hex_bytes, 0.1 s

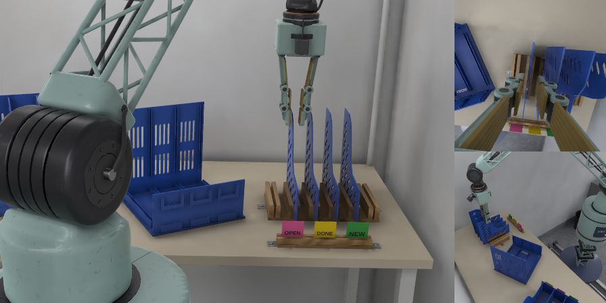R 186 452 1601, 0 100 0, 100 0 2, 24. Base. Camera 693, 1 33 94, 100 -3 0

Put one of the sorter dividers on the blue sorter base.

80180080B800800800DD1800800800
